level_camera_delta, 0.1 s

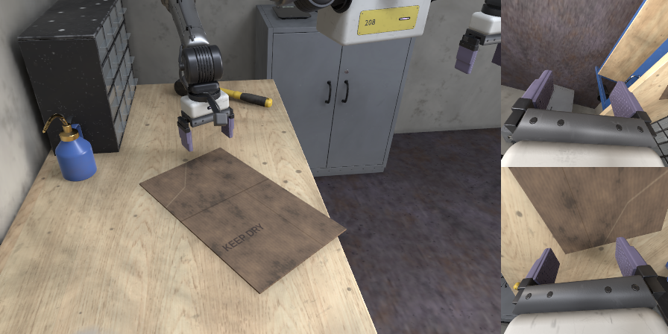R -97 485 818, 1 100 0, -83 1 -56, 94. L 504 321 860, 0 100 0, -94 0 -35, 94. Base. Camera 573, 0 57 82, 100 0 0

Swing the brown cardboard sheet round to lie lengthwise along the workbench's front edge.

R493526496499498501500 L500500500
